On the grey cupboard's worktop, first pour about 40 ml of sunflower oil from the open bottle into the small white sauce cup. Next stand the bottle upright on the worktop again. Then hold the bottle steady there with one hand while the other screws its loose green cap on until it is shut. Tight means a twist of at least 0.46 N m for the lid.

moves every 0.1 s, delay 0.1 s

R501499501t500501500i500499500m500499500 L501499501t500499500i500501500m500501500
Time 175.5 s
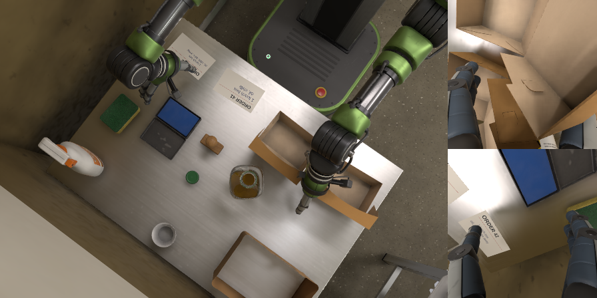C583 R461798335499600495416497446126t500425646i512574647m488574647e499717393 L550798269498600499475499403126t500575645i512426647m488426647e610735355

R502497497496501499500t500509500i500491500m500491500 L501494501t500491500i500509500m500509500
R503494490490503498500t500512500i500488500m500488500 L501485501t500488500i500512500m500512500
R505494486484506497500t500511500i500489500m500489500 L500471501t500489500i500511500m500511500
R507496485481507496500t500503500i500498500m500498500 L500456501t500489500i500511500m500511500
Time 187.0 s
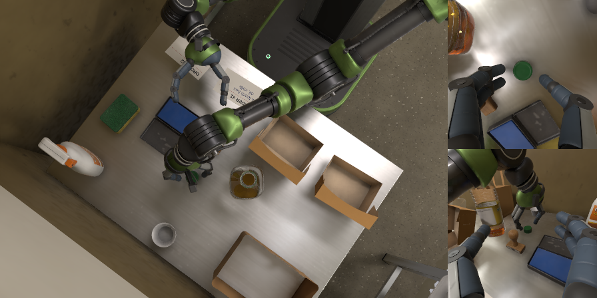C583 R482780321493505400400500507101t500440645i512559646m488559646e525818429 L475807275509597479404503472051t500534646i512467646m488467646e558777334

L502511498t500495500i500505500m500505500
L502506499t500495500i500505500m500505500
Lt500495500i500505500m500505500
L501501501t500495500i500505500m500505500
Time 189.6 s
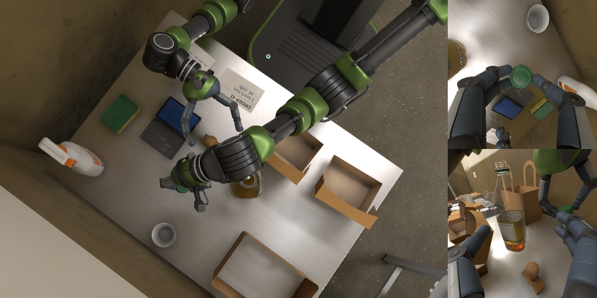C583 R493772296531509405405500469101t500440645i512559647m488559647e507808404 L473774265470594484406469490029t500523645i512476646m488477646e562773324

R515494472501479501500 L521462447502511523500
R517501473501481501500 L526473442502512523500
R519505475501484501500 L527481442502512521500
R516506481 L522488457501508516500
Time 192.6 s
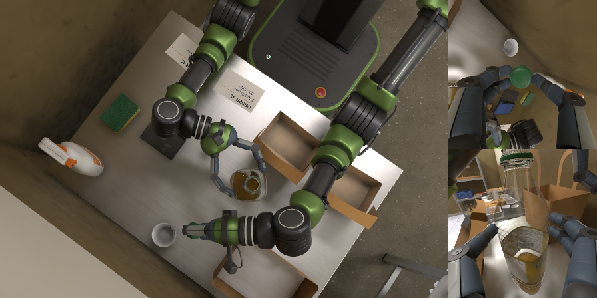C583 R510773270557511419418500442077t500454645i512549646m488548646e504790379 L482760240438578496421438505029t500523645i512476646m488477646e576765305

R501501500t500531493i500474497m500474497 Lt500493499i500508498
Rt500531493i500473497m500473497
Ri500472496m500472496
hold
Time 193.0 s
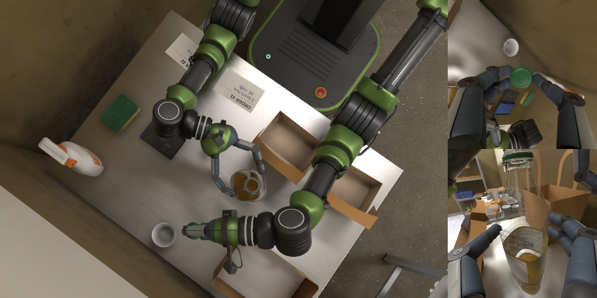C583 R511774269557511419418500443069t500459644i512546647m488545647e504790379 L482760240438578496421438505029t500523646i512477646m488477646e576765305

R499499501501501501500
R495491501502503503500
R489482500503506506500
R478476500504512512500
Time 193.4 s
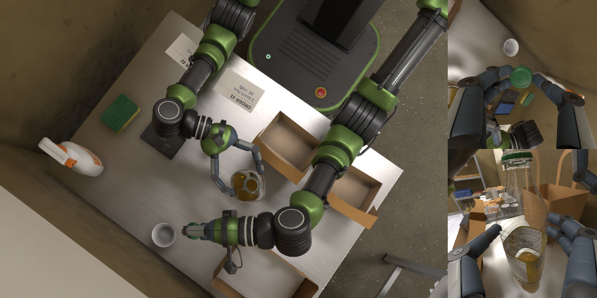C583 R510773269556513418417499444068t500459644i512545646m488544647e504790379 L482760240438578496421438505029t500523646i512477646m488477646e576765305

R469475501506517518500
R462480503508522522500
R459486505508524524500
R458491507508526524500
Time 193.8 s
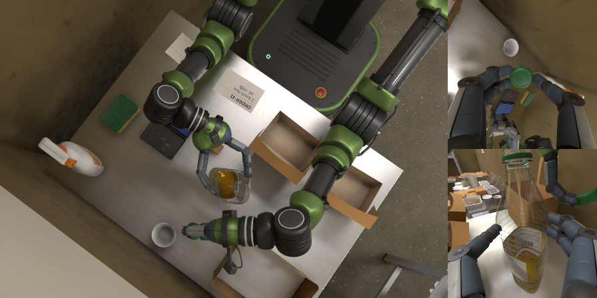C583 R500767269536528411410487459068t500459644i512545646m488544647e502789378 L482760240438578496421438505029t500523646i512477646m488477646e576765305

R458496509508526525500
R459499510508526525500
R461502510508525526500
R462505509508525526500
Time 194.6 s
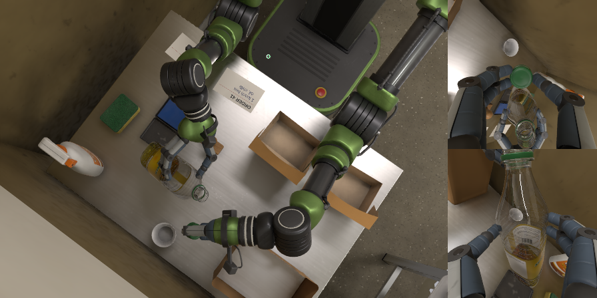C583 R473770273467544417419441501068t500459644i512545646m488543647e506791379 L482760240438578496421438505029t500523646i512477646m488477646e576765305

R465519498511523528500t500529494m500476496
R467523493512522528500
R468525489512521527500
R471527485513519526500
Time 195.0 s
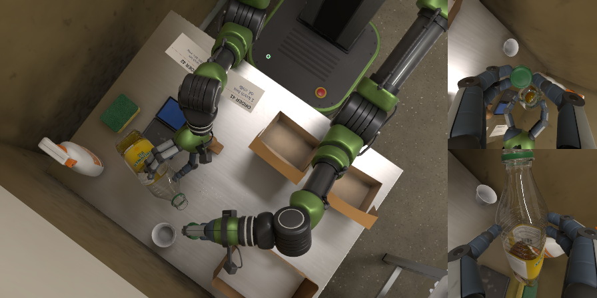C583 R461776272436538434441420510068t500459644i512545646m488543647e511791377 L482760240438578496421438505029t500523646i512477646m488477646e576765305

R474527481513517524500
R478527479513515522500
R480526477513513520500
R483525477513511517500
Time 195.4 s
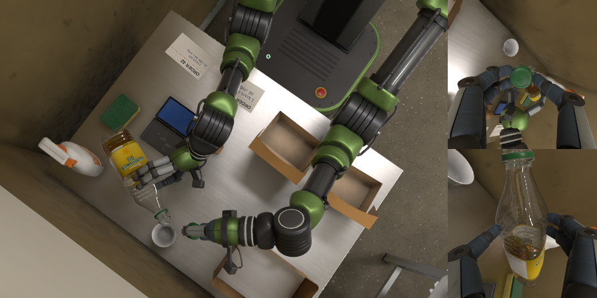C583 R451784267416527452465407508068t500459644i512545646m488543647e515788372 L482760240438578495421438505029t500523646i512477646m488477646e576765305

R486522478512509515500
R492516485509506510500
R496508492
hold
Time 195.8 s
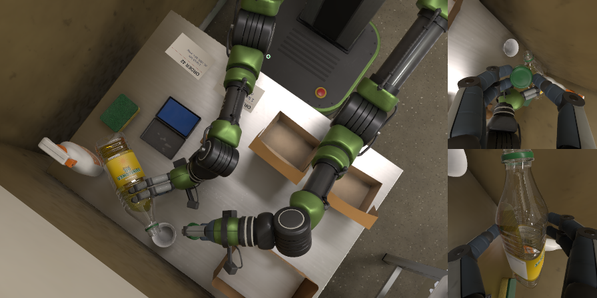C583 R447791260409519464480402499068t500459644i512545646m488543647e516779364 L482760240438578496421438505029t500523646i512477646m488477646e576765305

Rt500531493i500474496m500475496
hold
hold
hold
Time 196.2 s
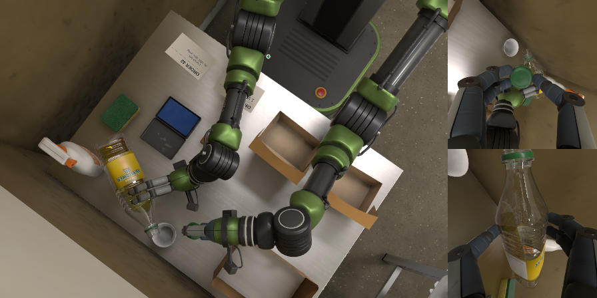C583 R447791260408518464481402498068t500459644i512545646m488543647e516777363 L482760240438578496421438505029t500523646i512477646m488477646e576765305

hold
hold
hold
hold
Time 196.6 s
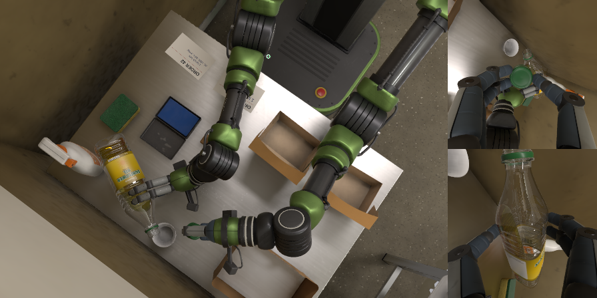C583 R447791260408519464481402498068t500459644i512545646m488543647e516777363 L482760240438578496421438505029t500523646i512477646m488477646e576765305

hold
R501499502501500501500
hold
hold
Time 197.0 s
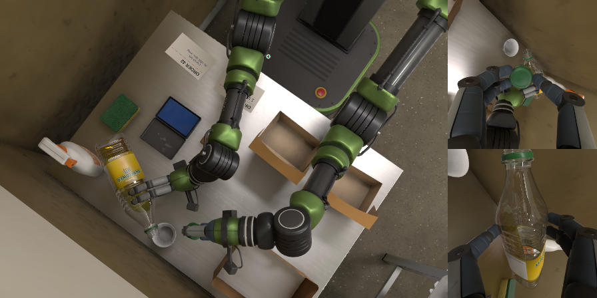C583 R447791260408518464481402498068t500459644i512544646m488543647e516777363 L482760240438578496421438505029t500523646i512477646m488477646e576765305

hold
hold
hold
hold
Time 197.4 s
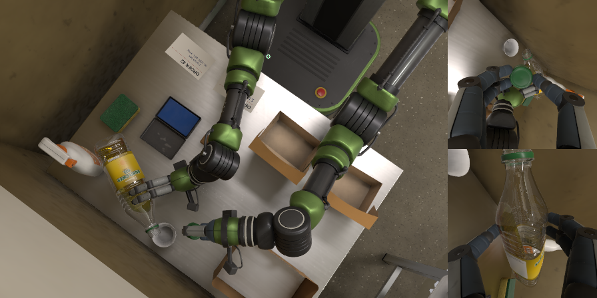C583 R447791260408518464481402498067t500459644i512544646m488543647e517777363 L482760240438578496421438505029t500523646i512477646m488477646e576765305

hold
hold
hold
hold
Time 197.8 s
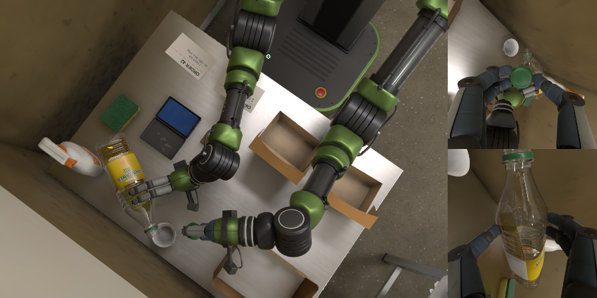C583 R447791260408518464481402498067t500459644i512544646m488543647e517777363 L482760240438578496421438505029t500523646i512477646m488477646e576765305

hold
hold
hold
hold
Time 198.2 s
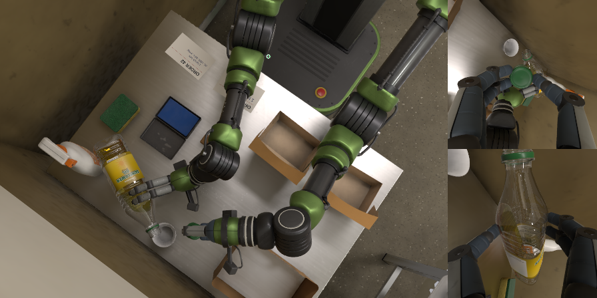C583 R447791260408518464481402498067t500459644i512544647m488542647e517777363 L482760240438578496421438505029t500523646i512477646m488477646e576765305

hold
hold
hold
hold
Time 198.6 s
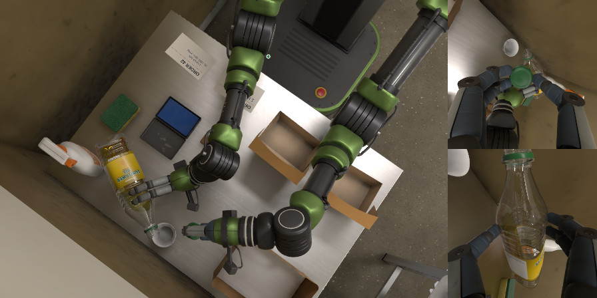C583 R447791260408518464481402498067t500459644i512544646m488542647e517777363 L482760240438578496421438505029t500523646i512477646m488477646e576765305

hold
hold
R506488506491498494500
R511477511483496487500t500529493i500476496m500477496
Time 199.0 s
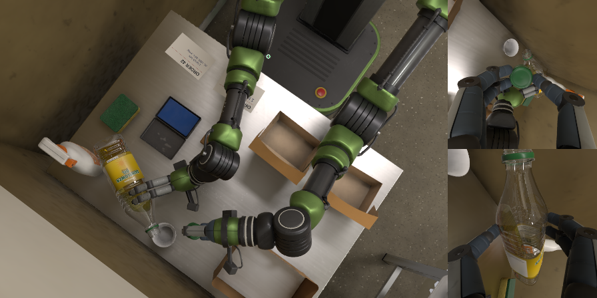C583 R447791260408518464481402498067t500459644i512544647m488542647e517777363 L482760240438578496421438505029t500523646i512477646m488477646e576765305

R515469515476494482500t500528494i500477497m500478496
R515466516473493479500
R513467514472493479500t500527495m500479497
R511469513472493479500i500478497
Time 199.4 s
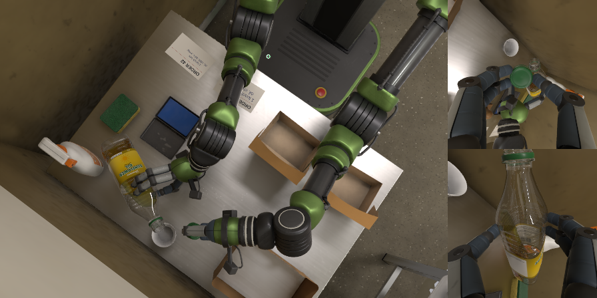C583 R451783263415525454462410520067t500459644i512544647m488542647e516785369 L482760240438578496421438505029t500523646i512477646m488477646e576765305

R509472512472493479500
R508474511472493479500
R506475510472493479500
R505477509472493479500
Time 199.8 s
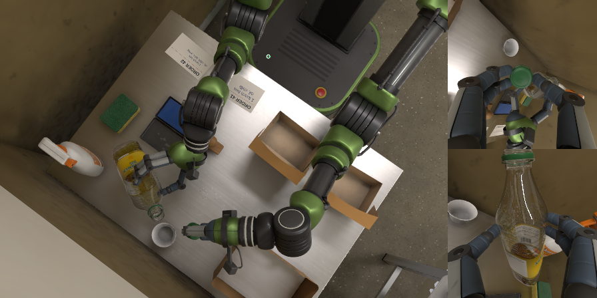C583 R454775266426528439440431541067t500459644i512544647m488542647e513791376 L482760240438578496421438505029t500523646i512477646m488477646e576765305

R503480509472493479500
R501483508471493479500
R501489507471493479500
R500494506472493479500
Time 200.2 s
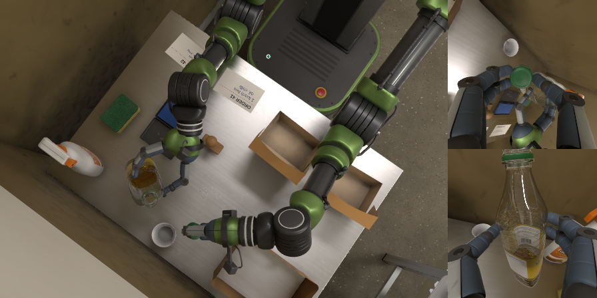C583 R455768268437523426424462553067t500459644i512544647m488542647e509796383 L482760240438578496421438505029t500523646i512477646m488477646e576765305

R499504505475494481500
R498512504478495484500
R498518504485497489500
R498517503491498494500
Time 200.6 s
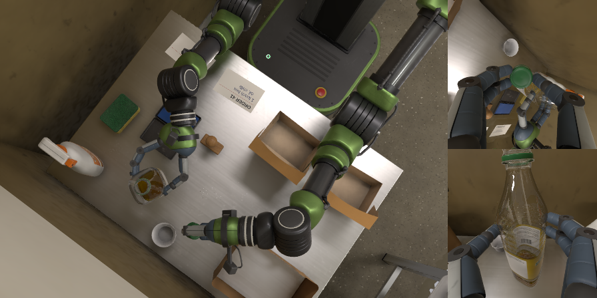C583 R455770269446514417416494554067t500459644i512544647m488542647e509801390 L482760240438578496421438505029t500523646i512477646m488477646e576765305

hold
R501505501
R501501501499500500500
hold
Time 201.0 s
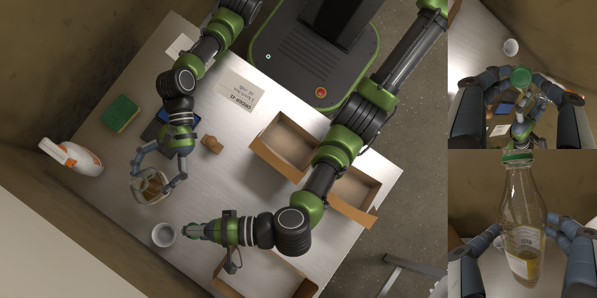C583 R455774269448512416415499553067t500459644i512544647m488542647e509803393 L482760240438578496421438505029t500523646i512477646m488477646e576765305

hold
hold
hold
R501499501t500520497i500484498m500484498
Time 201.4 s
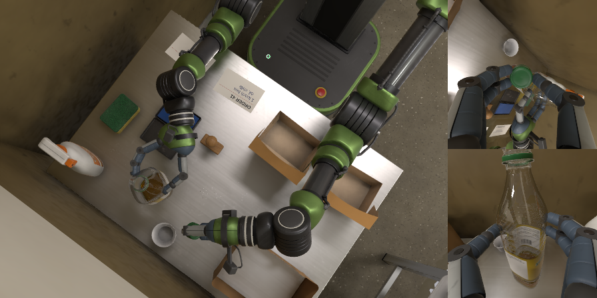C583 R455774269447512416415500553067t500459644i512544647m488542647e509803394 L482760240438578496421438505029t500523646i512477646m488477646e576765305

Rt500507500i500494500m500495500
Rt500499500i500501500m500501500
Rt500498500i500502500m500502500
Rt500498500i500503500m500503500
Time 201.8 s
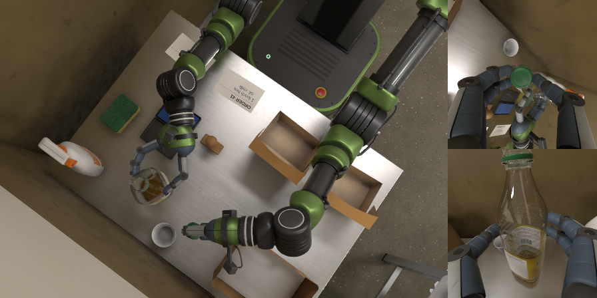C583 R455774269447512416415500553071t500457645i512546647m488544647e509803394 L482760240438578496421438505029t500523646i512477646m488477646e576765305

Rt500497500i500503500m500503500
Rt500487500i500512500m500512500
Rt500484500
Rt500489501i500506500m500507500
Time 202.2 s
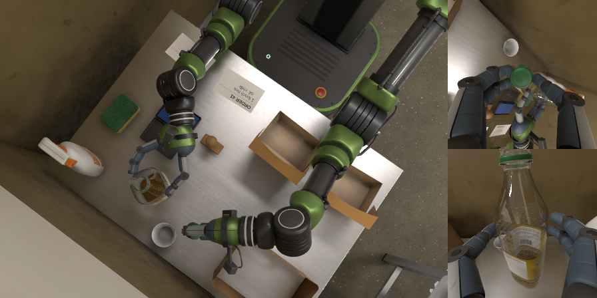C583 R455774269447512416415500553086t500449645i512553647m488552647e509803394 L482760240438578496421438505029t500523646i512477646m488477646e576765305

Rt500497501
hold
Rt500502500
hold
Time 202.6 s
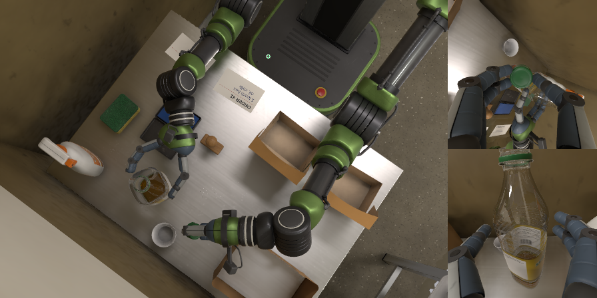C583 R455774269447512416415500553097t500442646i512557647m488556647e509803394 L482760240438578496421438505029t500523646i512477646m488477646e576765305

hold
hold
R500507499501508498500t500504500i500496500m500497500
R499514496503516497500t500505500m500496500
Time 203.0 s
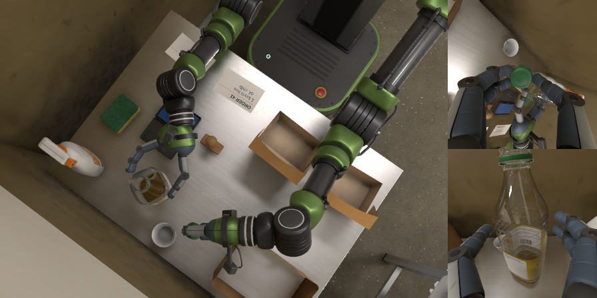C583 R455774269447512416415500553096t500443646i512556647m488556647e509803394 L482760240438578496421438505029t500523646i512477646m488477646e576765305

R499520494505523496500i500496500
R499521493505526495500t500505500i500495500m500496500
R499521493505527495500t500505500i500495500m500496500
R499519494504525495500t500499500i500495500m500496500
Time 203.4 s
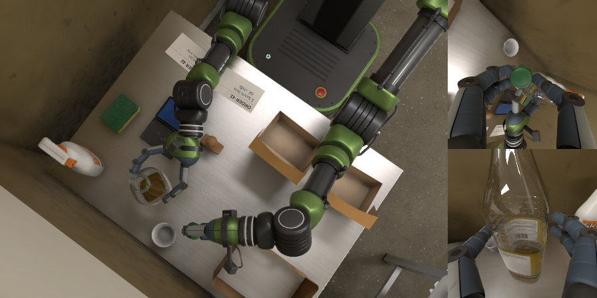C583 R454780268430519431430500571085t500448646i512551647m488551647e514804392 L482760240438578496421438505029t500523646i512477646m488477646e576765305

R499514496503518497500i500495500m500496500
Rt500497500i500495500m500496500
Ri500495500m500496500
R500500501500502500500i500500499m500496500
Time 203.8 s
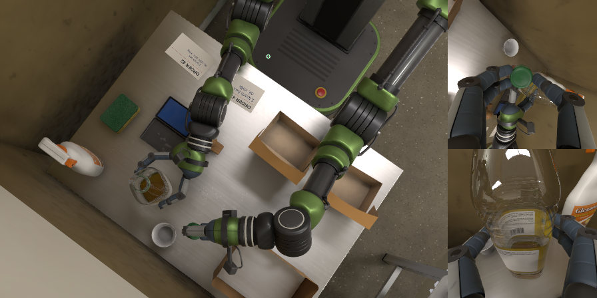C583 R453785266419523446444500583082t500447646i512546647m488547647e517802388 L482760240438578496421438505029t500523646i512477646m488477646e576765305

Ri500501500m500495500
Rm500495500
Rt500501500i500499500m500499500
Rt500509500i500492500m500495500
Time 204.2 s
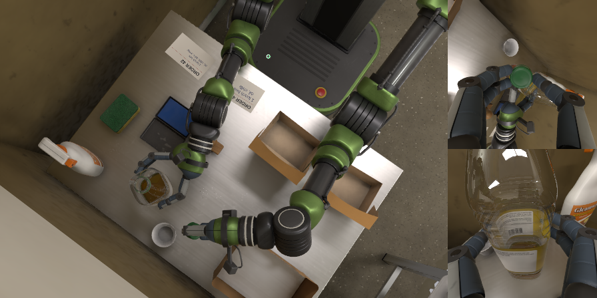C583 R453785266418523447446500584080t500447646i512547647m488543647e517802387 L482760240438578496421438505029t500523646i512477646m488477646e576765305

Rt500520499i500484499m500488499 Lt500492497m500505499
Rt500530496i500477497m500479497
Rt500529496i500478497m500477496
Rt500531494i500473495m500472494
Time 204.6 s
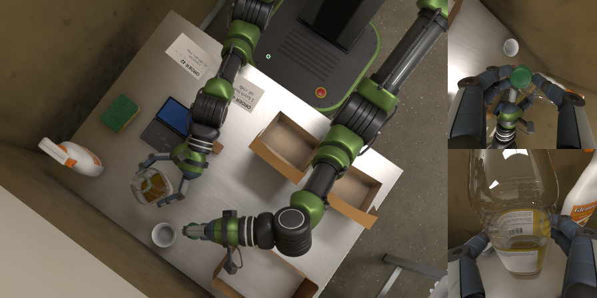C583 R453785266418523447445500584070t500454645i512541646m488541647e517802387 L482760240438578496421438505029t500523645i512477646m488477646e576765305

Rt500530494i500473495m500472494
hold
hold
R500491502504499502500
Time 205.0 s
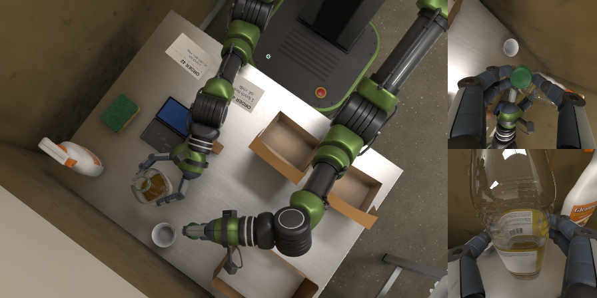C583 R453785266418523447445500584066t500456645i512539646m488539646e517802387 L482760240438578496421438505029t500523645i512477646m488477646e576765305

R499484502510499504500
R497481503517498507500
R497485503523498509500
R496491503527498510500
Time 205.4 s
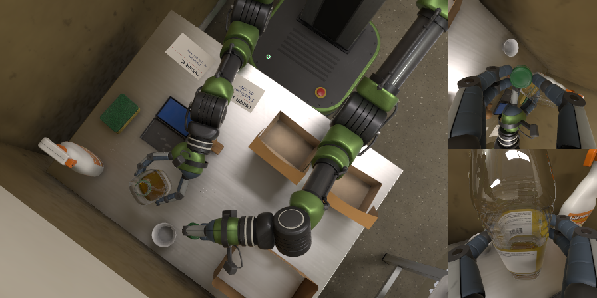C583 R452782267418525449445488582066t500456645i512539646m488539646e517800385 L482760240438578496421438505029t500523645i512477646m488477646e576765305

R496496503529498511500
R495500503530497511500
R495503503530497512500
R495506504531497512500
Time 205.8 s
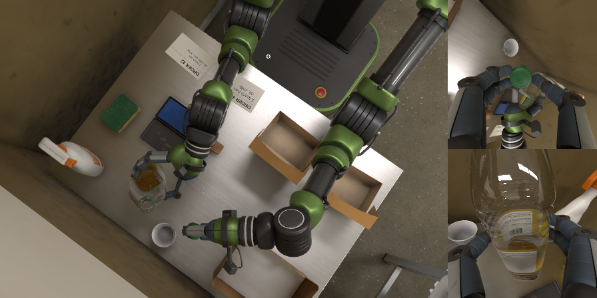C583 R451781267416530455446457572066t500456645i512539646m488539646e515795379 L482760240438578496421438505029t500523645i512477646m488477646e576765305

R494508504531497512500
R493509504530497511500
R492512504530497511500
R492513504530498511500
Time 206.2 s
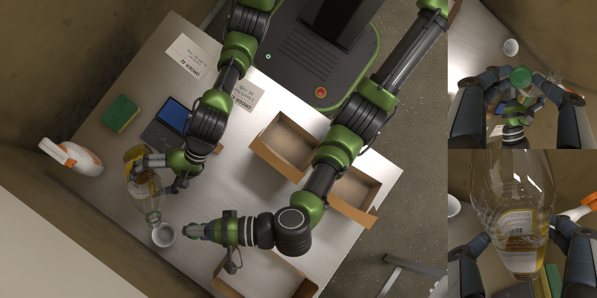C583 R449784268413533463451429551066t500456645i512539646m488539646e514790374 L482760240438578496421438505029t500523645i512477646m488477646e576765305

R492515504529498512500
R492515504528498511500
R492515503526497511500
R492514503524497510500
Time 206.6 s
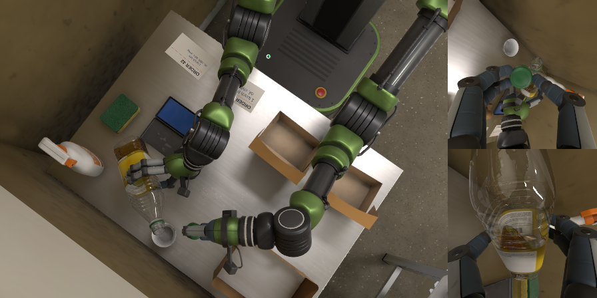C583 R446789269410532471461412525066t500456645i512539646m488539646e514784369 L482760240438578496421438505029t500523645i512477646m488477646e576765305

R492513503522498509500
R492512504520498508500
R493510503518499507500
R495507503512499505500
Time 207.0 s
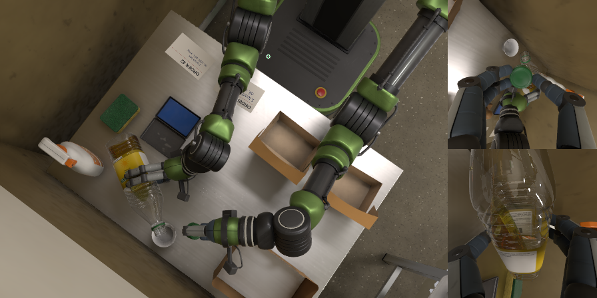C583 R443794270408529475469405502066t500456645i512539646m488539646e514780365 L482760240438578496421438505029t500523645i512477646m488477646e576765305

hold
R500500502503500501500
hold
hold
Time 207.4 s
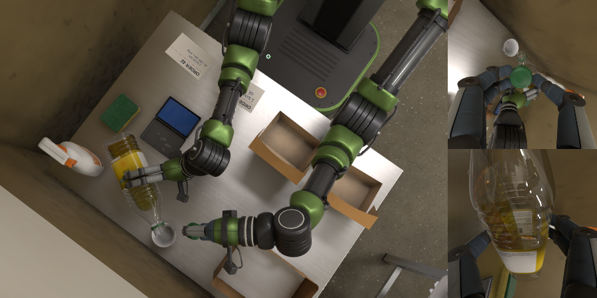C583 R442795270407528477473404494065t500456645i512539646m488539646e514777364 L482760240438578496421438505029t500523645i512477646m488477646e576765305

hold
R499501500505500502500
R498503498509500505500
R498500498511500506500
